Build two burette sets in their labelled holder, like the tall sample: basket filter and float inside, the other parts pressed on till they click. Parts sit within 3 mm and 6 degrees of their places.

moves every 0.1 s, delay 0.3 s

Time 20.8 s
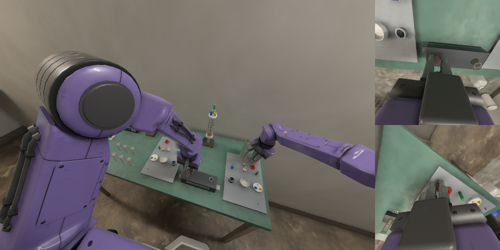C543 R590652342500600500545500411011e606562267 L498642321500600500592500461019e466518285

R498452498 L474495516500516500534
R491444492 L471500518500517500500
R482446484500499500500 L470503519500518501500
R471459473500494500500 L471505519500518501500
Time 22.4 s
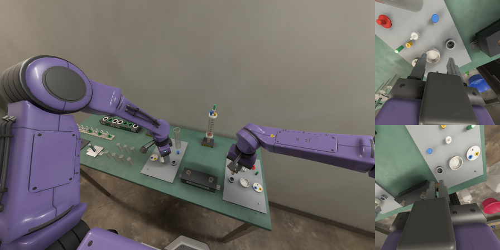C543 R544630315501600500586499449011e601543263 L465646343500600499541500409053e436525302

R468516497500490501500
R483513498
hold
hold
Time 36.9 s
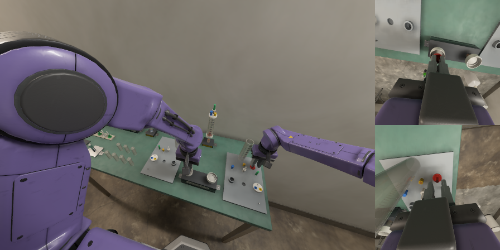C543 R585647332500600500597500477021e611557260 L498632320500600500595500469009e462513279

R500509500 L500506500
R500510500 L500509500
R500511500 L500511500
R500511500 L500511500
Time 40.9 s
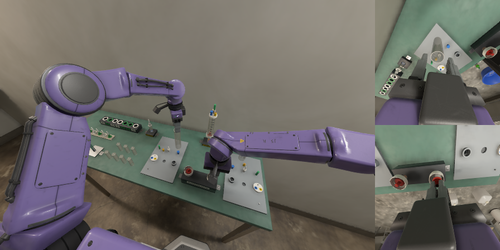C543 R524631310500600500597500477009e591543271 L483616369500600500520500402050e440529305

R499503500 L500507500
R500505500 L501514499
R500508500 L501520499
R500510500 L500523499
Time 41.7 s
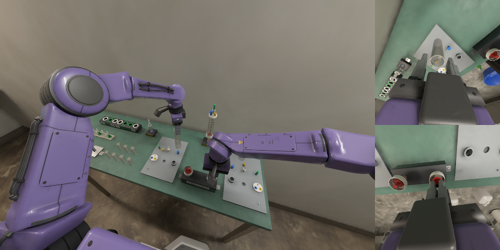C543 R524634310500600500597500477009e590545273 L483622369500600500520500402050e440531307

L500504499500500500500
L500501499
hold
hold
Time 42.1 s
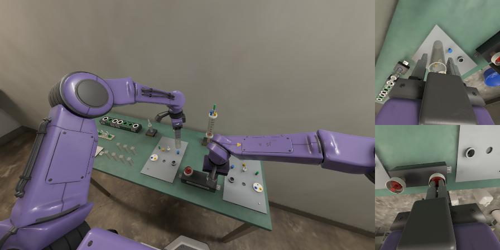C543 R524636310500600500597500477009e590546273 L483627369500600500520500402050e440533308

R500501500500500500510 L500501500500500500475
R500501500500500500508
hold
hold
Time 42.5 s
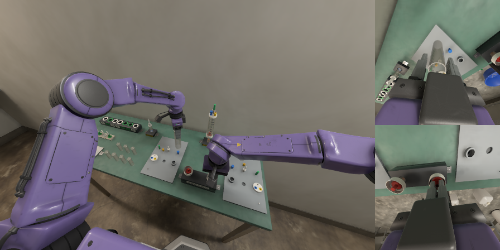C543 R524636310500600500597500477019e590546273 L483627369500600500520500402036e440533309

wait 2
R501494501 L500496500
R503482502500502500500 L500489500
R510471507500504500500 L501481499500496500500
R520468513500506500500 L502477496500488500500
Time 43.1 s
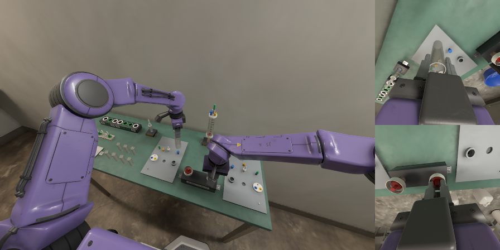C543 R524636310500600500597500477017e590546273 L483627369500600500520500402036e440533309

R529471521500507500500 L503477491500481500500
R536477526500507500500 L504479487500476500500
R539483529500507500533 L505482484500475500500
R541486530500508500500 L506485482499475500500
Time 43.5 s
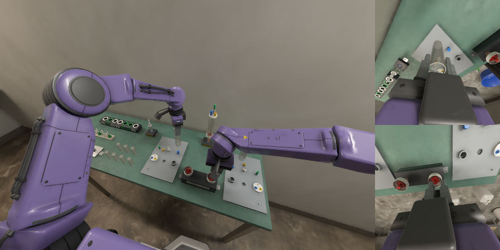C543 R529626314500600500596500472017e594542269 L484620368500600500530500405036e441529306

R541488530500508500500 L506487480499475500500
R541488531500508499500 L506489479499475500500
R541489530500507499500 L507490478500475500500
R542489531501507499500 L507491477500475500500
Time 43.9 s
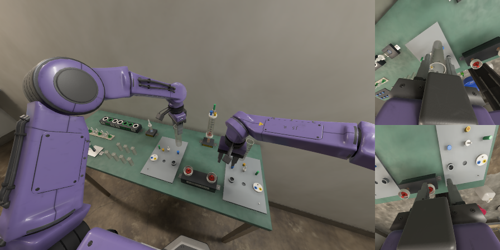C543 R542620324499600500593501464050e598542265 L485615363500600500557500418036e443523300

R542490531501508500500 L507492477500475500500
R542490531501508500500 L507492477500475500500
R541491530500508500500 L507493477500475500500
R540492530500507499500 L507493477500475500500
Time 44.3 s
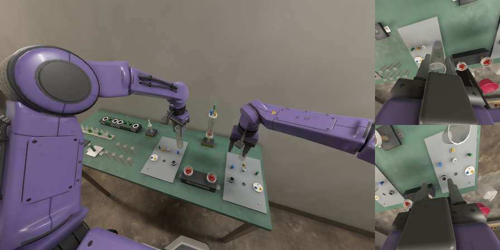C543 R556616334500600500590500456050e599542264 L487611355500600500578500437036e446517293

R536497526500506499500 L507493477499475500500
R529504521500505499500 L507493477499475500500
R519508514501504500500 L507493476499476500500
R510507508 L507493476500476500500
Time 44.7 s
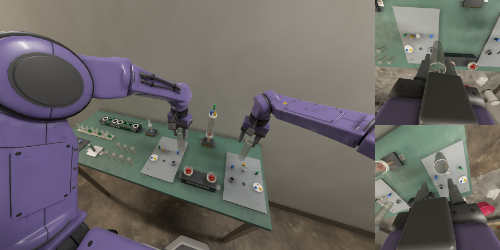C543 R570614344500600500586500448050e598544266 L490609347500600500593500462036e450513285

L507493476500475500500
L507493476500475500500
L507494476500475500500e508493478
L507494477500475500500e501493481
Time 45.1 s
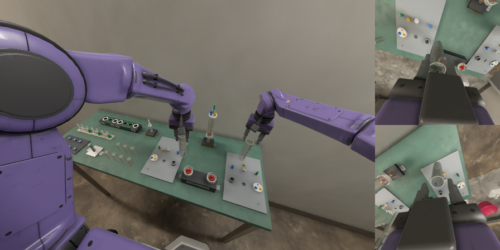C543 R575615347500600500584500445050e598546267 L492606340500600500599500486036e453510279

L507495477500475500500e498493483
L507495477499475500500e495494485
L507495476499475500500e492494488
L507496476500475500500e489494490
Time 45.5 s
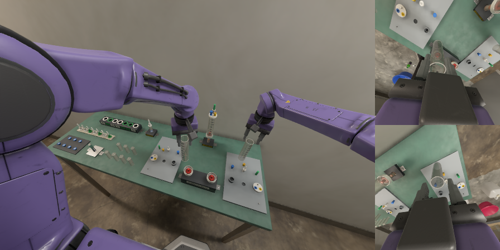C543 R575616347500600501584500445050e598546268 L494604333500600500599500516036e456508271

L507499477500476500500e492495490
L507504480500478499500e496497492
L505507485500483499500e499499495
Le499500498
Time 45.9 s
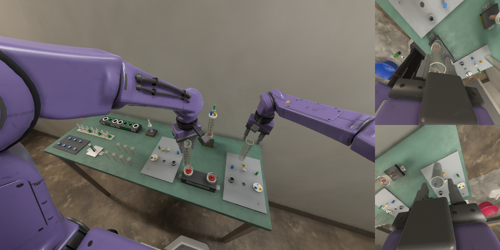C543 R575616347500600501584500445050e598546268 L496603325499600500590500543036e454506267

hold
L500501499
R500500500
hold
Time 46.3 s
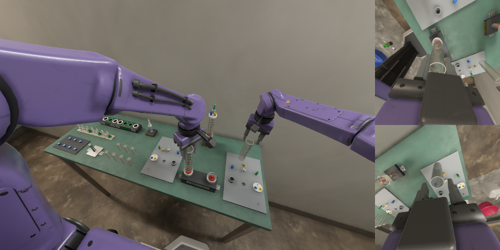C543 R575616347500600501584500445050e598546268 L498604320500600500581500559036e452505265

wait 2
R500507500 L500507500e498501507
R500513500 L499513500e496502513
R500521500499500500500 L499516500e497503514
R500524500 L500516500e500503511
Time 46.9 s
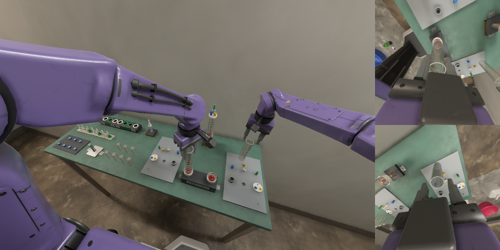C543 R575615347500600501584500445050e598546268 L498604320500600500581500559036e452505265

R500526500 L500518500
R500524500 L500520499
R500518500 L500519499
R500511501
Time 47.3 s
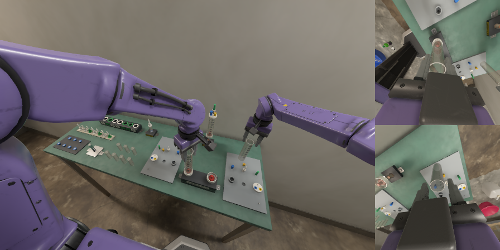C543 R575622347500600500584500445050e599549269 L498609320500600500581500559036e452506269

hold
L499513501
L499508502
L499503501499499500500
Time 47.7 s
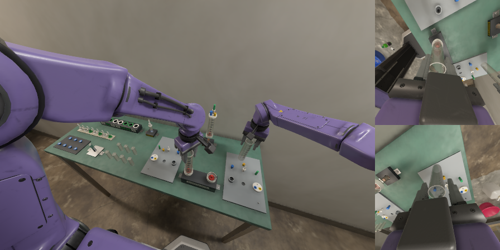C542 R575627348500600500584500445050e599552271 L498611321500600501581499559036e453507271

L499502501
hold
hold
hold
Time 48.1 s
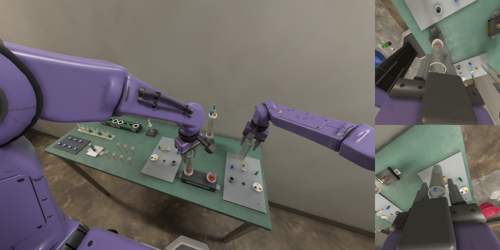C542 R575627347500600500584500445050e599552270 L498610320500600500581500559036e452506270

hold
hold
R500501501500500500475 L500502500499500500510
L500502500500500500508
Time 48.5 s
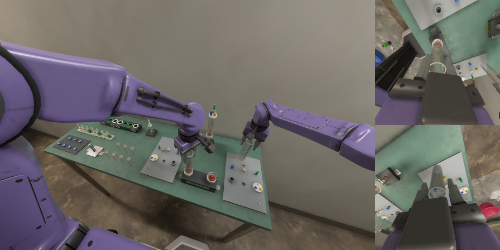C542 R575627347500600500584500445050e599551270 L498610320500600500580500560036e452506269

hold
hold
L500500500
hold
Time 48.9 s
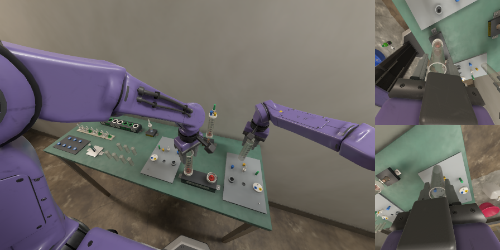C543 R575627347500600500584500445036e599551270 L498611320500600500580500560044e452506269

R500497499 L500490500500503500500
R500489500 L500473500500507500500
R494481495 L495464506500512500500e471496502
R483475488 L486469518500515500500e466500513
R471473479 L476488530499518500500e469506527
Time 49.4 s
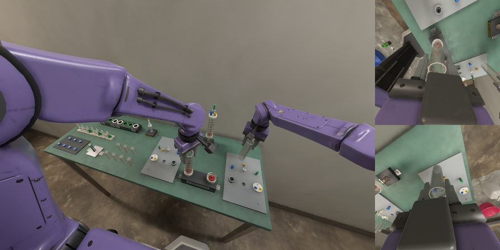C543 R575627347500600500584500445036e599551269 L498609320500600500581500558044e451506268

R462476474500501500500 L470511539499519501500e477511534
R459479471 L467529542500520501509
R457482469499502500500 L466539541500520500500
R457483467 L463543536501520500500
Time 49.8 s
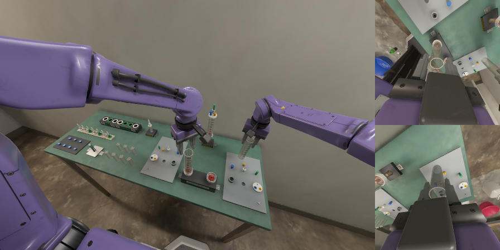C542 R569619343500600500584500445036e599545267 L493600326500600500590500543044e441507275

R456483466e493481493 L460544531501520500500
R455483467500501500500 L455545526501520500500
R455483467 L453544521501520500500
R455483467 L451544515500520500500e468522522
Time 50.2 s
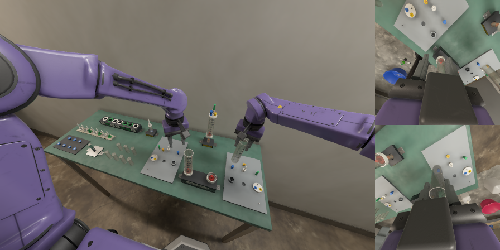C543 R557613334500600500583500444036e599541264 L483610338500600499597500524044e436511285

R456484467499501500500 L450544510500520500500e466523518
R457485468 L450546507500520500500e467524517
R459488470 L453548505501520500500e470525516
R466494475500501501500 L461547504501519500500e477525516
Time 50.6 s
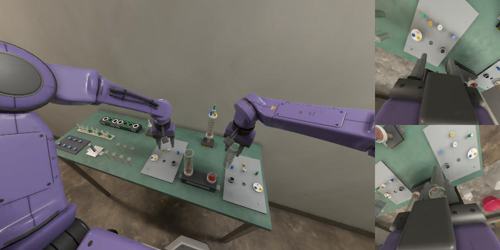C543 R540606322500600501582500443036e595534262 L467626347500600499600500498053e425520296

R475502481 L472545502501516501500e486524517
R484506488500501501500 L484535501500511501500
L493521500
hold
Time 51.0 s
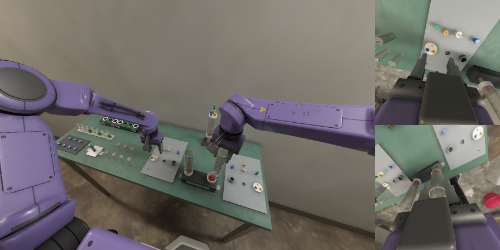C543 R527602313500600500582500442036e592531262 L452642349500600499597499476053e417529301

L500503500
hold
hold
R500507500 L500505500
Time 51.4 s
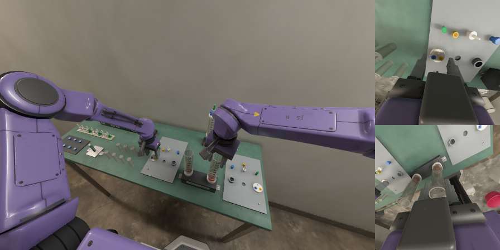C543 R524604311500600500581500442036e590531263 L449649349500600499595500469053e416532304

R501513500 L500509500501500500500
R501516500 L500513500
R500516500 L500514500
R500518500 L500514500
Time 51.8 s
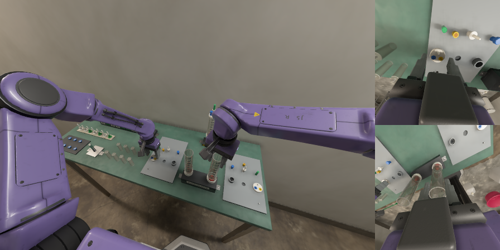C543 R524605311500600500581500442036e591532264 L449650349500600499595500469053e416532304

R500521500 L500513500
R501520499
hold
R501514501
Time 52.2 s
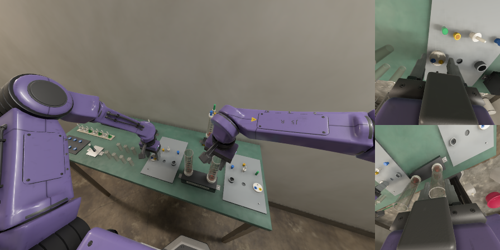C542 R524609311500600501581501442036e591534265 L449654349500600500595500469053e418534307

R501513501
R501508501
R501503501
R501502501
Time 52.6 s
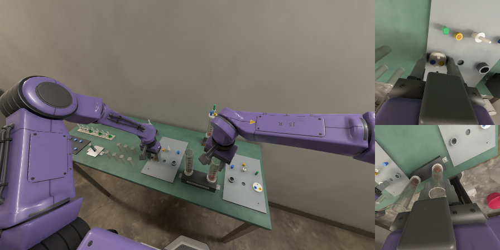C542 R524610312500600501581501442036e591534266 L449656349500600500595500469053e419535308

R501501500
hold
hold
hold
hold
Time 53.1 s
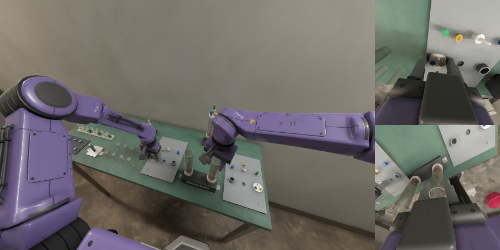C543 R524610311499600500581500442036e591534265 L449655349500600500595500469053e418535307

R500502500499500499510 L500501500500500500477
R500502500499500499508
hold
R500501500500500500500
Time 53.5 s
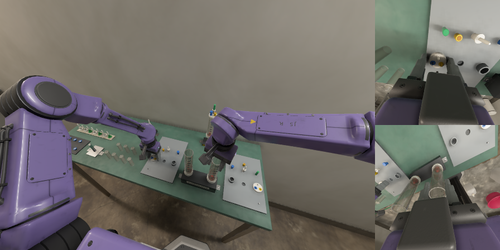C543 R524610311500600500581501442037e591534265 L449655349500600500595500469053e418535307

R500500500
hold
R500489500 L500495500
R500471500 L500484500
R506457502 L501467499
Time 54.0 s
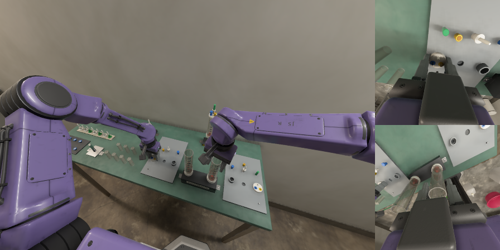C543 R524611311500600500581500442044e591534265 L449655349500600500595500469041e418535307

R517453505 L503451497e487477475
R531471509500499500500 L508439494
R543499514500497500500 L515434491
R549527516500494500509 L524435487499500500500
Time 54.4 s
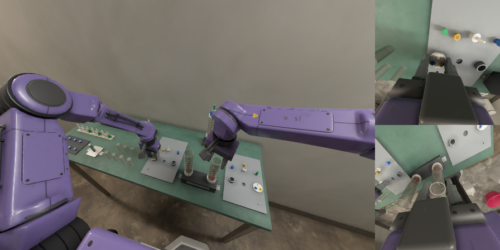C543 R525601311500600500581500442044e591530261 L449649349500600500595500469041e416530302

R551543515500493500500 L533440482
R550549511500492500500 L541446478e511475473
R550551505500492500500 L546451473e515478476
R549551499500491499500 L550455470e518480478
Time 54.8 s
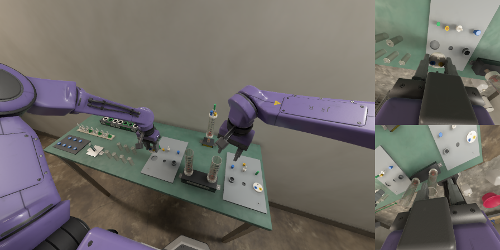C542 R538600316500600500584500445053e599533258 L454627346500600501595500469041e415520291

R549551493500491499500 L552458469e521481479
R548551488500491499500 L553459468e523483480
R547550483500492500500 L554460469e524485481
R546550479500492500500 L554463469e524488484
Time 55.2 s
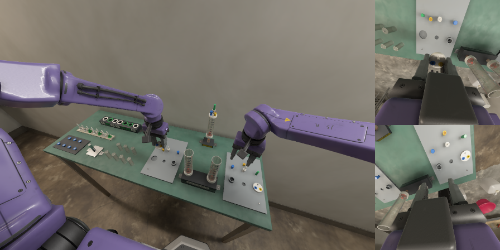C543 R555617317500600500588500453053e608541254 L469610337500600501595500469041e421512283

R544550477500492500500 L554468468e518494494
R538549479500492500500 L547480472e511501505
R530545483500494500500 L535498479e507505513
R520535489500496499500 L521509489
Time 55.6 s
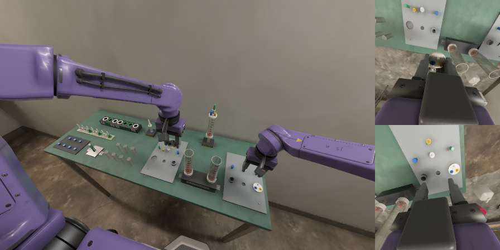C543 R569632313500600500592500461053e614547249 L484599328499600501595501469041e426509278

R510521495 L509511495
L503506498
hold
hold
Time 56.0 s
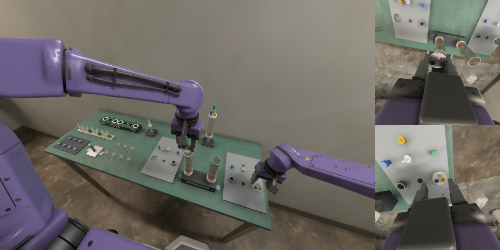C543 R580648306500600500595500469053e620555243 L497595320499600500595501469041e430509281

hold
R500505500 L500505501
R500510500 L500508501
R500513500 L500512501
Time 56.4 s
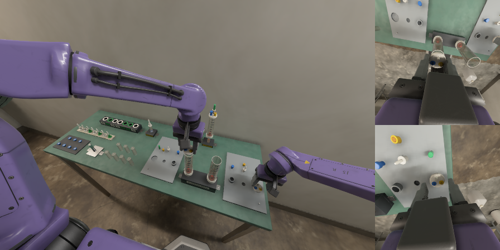C542 R581649306501600500595499469053e620555244 L498596320500600500595500469041e431509281

R500514500 L500513500
R500513500 L500517500
R500513499 L500519500
R500509500 L500516500
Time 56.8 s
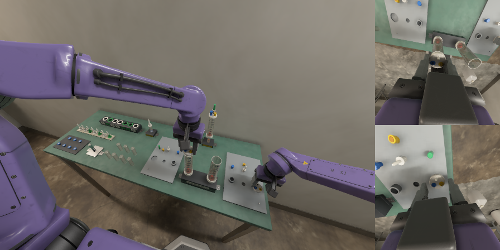C543 R581651306500600500595499469053e620556244 L498598320500600500595500469041e431510281

R500506500500500501500
hold
R500502503 L499513501
R500501503500500500500 L499507501
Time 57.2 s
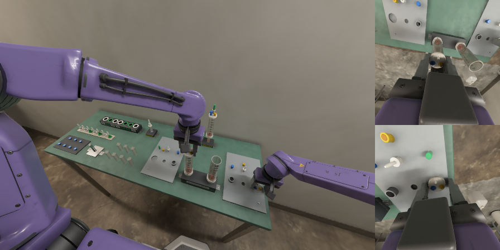C542 R581655306501600500595499469053e620557247 L498601321500600501595500469041e433510284

L498501500
L498500500
hold
hold
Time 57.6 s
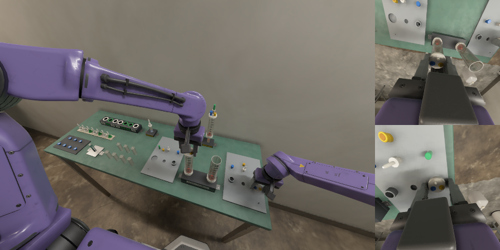C542 R581655306500600500595500469053e620558246 L498601321500600501595500469041e432510283

hold
hold
hold
hold
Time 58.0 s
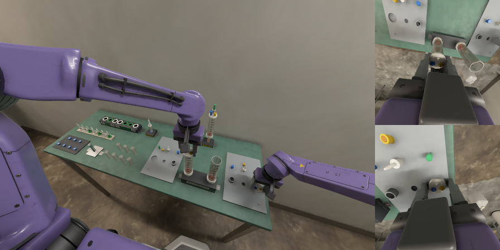C543 R581655306500600500595500469053e620557245 L498601320500600500595500469041e432510282

L499500499
hold
hold
hold
hold
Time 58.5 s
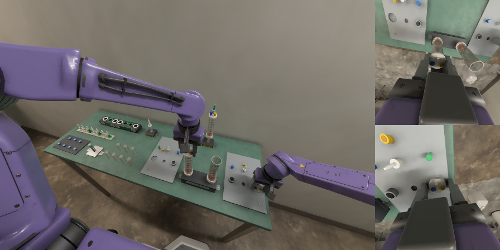C543 R581655306500600500595500469053e620557245 L498601320500600500595500469041e432510282

R500501500500500500477 L500501500500500500510
L500501500500500500509
hold
hold
hold
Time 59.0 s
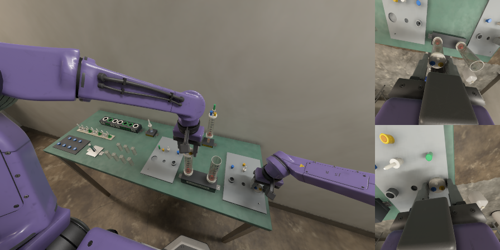C543 R581655306500600500595500469042e620557245 L498601320500600500595500469051e432510282

hold
R500495499 L499490500500503500500
R500483499 L498471501500509500500e486501498
R499467500 L491463509500515500500e473508507
R496450500 L479472523500520500500e466516517
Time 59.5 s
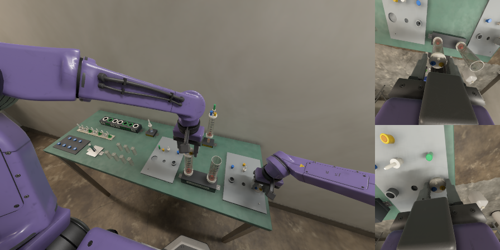C543 R581655306500600500595500469041e620557245 L498600320500600500595500468050e432510282

R490439501 L468495535500523500500e466522525
R482434502 L462518543500525501500e469526528
R473435503 L461534543500526501473
R464439503 L462542542500526501500
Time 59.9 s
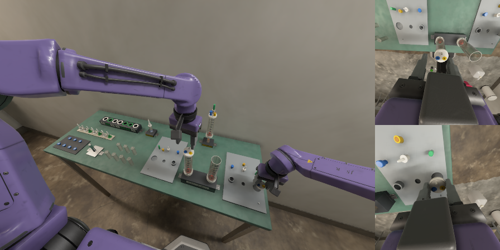C542 R580641306500600501595500469041e620552241 L492591326501600500587500450050e422514286

R455445503 L463544540500525500500
R447451503 L463544540500525500500
R442456504 L463545540501525500500
R440459504 L464547539501525500500e481538521
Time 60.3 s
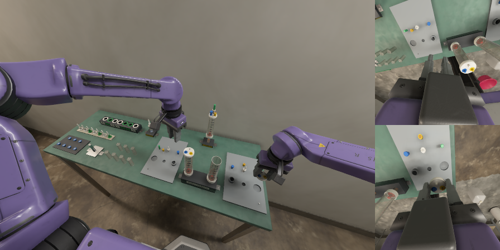C543 R569620307500600500595500469041e616543241 L480603340500600499568500427023e413524295

R439460505 L467551536501525500500e484539521
R439460504 L471555532501525500500e488539520
R439462504 L476560526501526500500e493537519
R439467504 L482564520501526500500e497537518
